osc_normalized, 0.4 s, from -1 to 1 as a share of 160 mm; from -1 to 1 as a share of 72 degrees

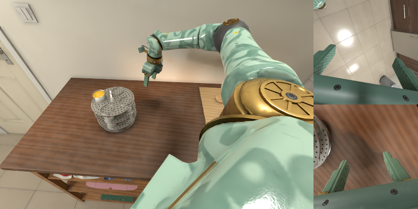R 487 -544 151, 20 3 -98, 11 -99 0, 66. L 350 208 328, -19 48 -86, 4 88 48, 110. Base. Head -53 46. Camera 89 -65 608, 42 -56 -72, -80 -60 0

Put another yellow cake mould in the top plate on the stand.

[-0.217, -0.474, -0.245, 0.001, -0.053, -0.100, -0.20, 0.000, 0.000, 0.000, 0.000, 0.000, 0.000, -1.00, 0.000, 0.000, 0.000, 0.000, 0.000]
